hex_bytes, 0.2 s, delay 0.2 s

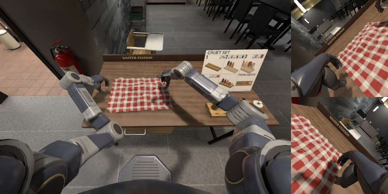R 136 540 500, -1 100 0, -23 0 97, 40, tips 15 19 124, 24 75 125, 6 74 125, -10 40 66, -21 39 60. L -273 539 456, 8 99 9, -32 11 -94, 40, tips 15 -19 125, 24 -75 126, 7 -74 125, -10 -40 66, -22 -39 59. Base. Head 0 54. Camera 1451, 0 81 58, 100 0 0

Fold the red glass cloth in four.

6C38157D68018148EF9428008008008008008008008008008008008008008008007C177C7D57907CB711956800800800800800800800800800800800800800800800800800800800800
